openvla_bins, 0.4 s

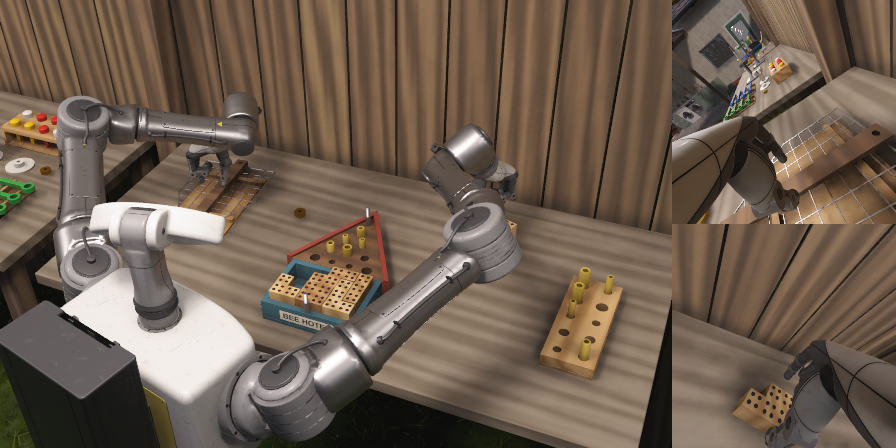R 334 -37 1834, 3 81 59, 72 -43 55, 48, tips 11 7 134, 16 95 135, 7 47 80, -11 43 71. L -299 -107 2037, 4 80 60, 95 16 -28, 25, tips 14 -22 134, 17 -79 136, 6 -47 80, -11 -44 71. Base. Camera 1188, -4 -80 -60

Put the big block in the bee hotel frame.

135 135 137 129 135 132 119 128 128 128 128 128 128 128 128 128 128 128 128 128 128 128 128 128 128 63 128 128 128 128 128 128 128 128 128 128 128 128 128 128 128
